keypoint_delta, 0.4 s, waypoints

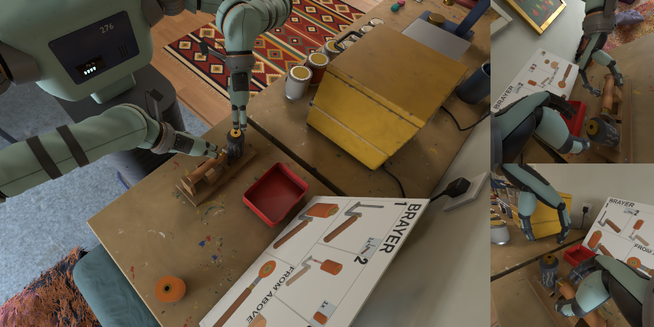R -84 517 336, 15 84 51, 91 9 -40, 40, tips 13 13 104, 18 65 105, 3 65 105. L -2 474 390, 0 100 1, -14 -1 99, 44, tips 12 -11 105, 18 -68 105, 3 -68 105. Base. Camera 644, 3 88 48, 100 -4 0

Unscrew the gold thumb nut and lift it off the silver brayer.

R500508502496499502505501498t500500500i500500500m500500500 L497510491500501495497500503t500500500i500500500m500500500 B500500500
